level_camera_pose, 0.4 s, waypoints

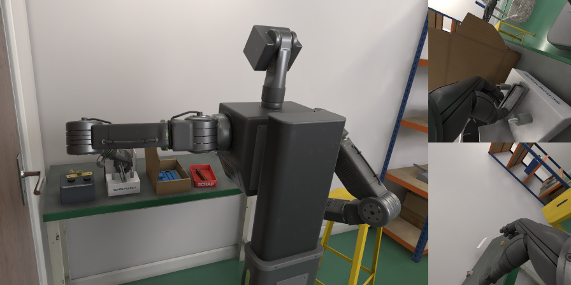R 327 563 1215, -64 -5 76, 77 -4 64, 81, tips 13 -10 103, 18 89 104, 3 90 105, -11 90 102, -24 88 86. L -329 571 1160, -18 89 42, -92 1 -40, 8, tips 12 -29 104, 20 -49 105, 6 -50 105, -8 -34 48, -18 -34 44. Base. Camera 653, 3 34 94, 100 -8 0
R582641554436495576577496564081t500500500i500500500m500500500r500500500l500500500 L418643540482589542408501460008t500500500i500500500m500500500r500500500l500500500 B500500500

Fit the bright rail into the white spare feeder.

R582641554436494576577496564081 L417644540484592536408500460000t501489496i499505498m499506498
